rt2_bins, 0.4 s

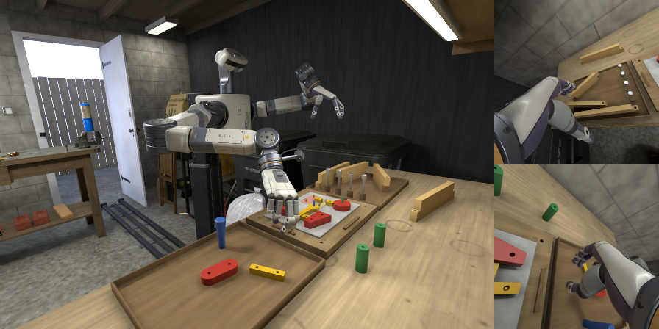R 515 -559 80, -9 -15 -99, 74 -67 3, 40, tips 15 19 124, 23 75 125, 6 75 125, -10 40 66, -21 39 60. L 528 46 314, 0 0 -100, -100 0 0, 96, tips 15 12 123, 21 -106 124, 4 -106 125, -13 -107 122, -28 -104 102. Base. Camera 695 -1107 384, -43 87 -24, 90 44 -4

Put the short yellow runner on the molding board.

0 120 77 123 144 117 39 148 128 128 128 128 128 128 128 128 128 128 128 128 128 128 128 128 128 128 128 128 128 0 128 128 128 128 128 128 128 128 128 128 128 128 128 128 128 128 128 128
